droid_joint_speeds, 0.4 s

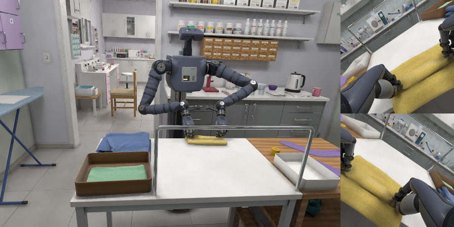R joints 9 25 -49 120 -14 -78 65, 438 -80 31, 16 11 -98, 98 -14 14, 0, tips 15 39 125, 21 52 126, 4 53 125, -13 47 121, -28 49 109. L joints 66 44 -109 116 6 -54 97, 470 98 32, 10 -16 -98, -97 21 -14, 0, tips 13 -50 122, 22 -49 125, 3 -49 125, -13 -47 122, -28 -49 109. Torso joints 742. Base. Camera 1665 -623 614, -91 28 -31, 28 96 4

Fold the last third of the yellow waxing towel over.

[0.01, 0.00, 0.02, -0.01, 0.06, 0.00, -0.01, 1.00, 0.000, 0.000, 0.000, 0.000, 0.000, 0.000, 0.000, 0.000, 0.000, 0.000, 0.000, 0.000, 0.000, 0.000, 0.000, 0.01, -0.01, 0.00, -0.02, 0.06, 0.02, -0.02, 1.00, 0.000, 0.000, 0.000, 0.000, 0.000, 0.000, 0.000, 0.000, 0.000, 0.000, 0.000, 0.000, 0.000, 0.000, 0.000, 0.000, 0.000, 0.000, 0.000]
